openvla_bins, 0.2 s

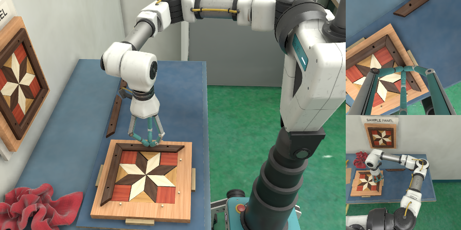R -76 88 970, 2 71 70, 89 -33 31, 2, tips 0 -7 199, 6 4 200, -7 4 199. Base. Camera 799, -2 -72 -70

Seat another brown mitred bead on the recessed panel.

128 129 129 128 128 128 0 128 130 128 126 126 128 129 127 128 128 128 128
